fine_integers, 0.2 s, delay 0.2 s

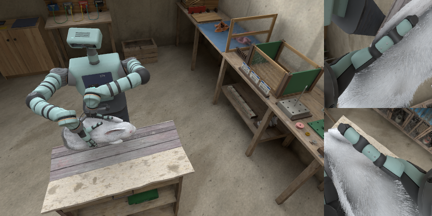R 510 -53 378, -67 25 -70, 74 10 -67, 81, tips 103 3 28, 18 105 96, 3 104 101. L 485 -49 378, 67 -25 -70, 74 11 66, 81, tips 103 -3 28, 19 -110 92, 6 -116 94. Base. Camera 1254 133 1241, -68 18 -71, 25 97 0
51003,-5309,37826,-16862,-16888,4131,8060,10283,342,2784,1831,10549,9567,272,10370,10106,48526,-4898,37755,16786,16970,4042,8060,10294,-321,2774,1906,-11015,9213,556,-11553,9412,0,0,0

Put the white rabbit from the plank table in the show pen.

50183,-5172,38330,-16810,-17068,4010,7360,10279,288,2848,1818,9304,10266,302,8954,10533,49044,-4960,38314,16758,17068,4007,8060,10291,-310,2775,1806,-9924,10008,353,-9948,10210,1,2237,16
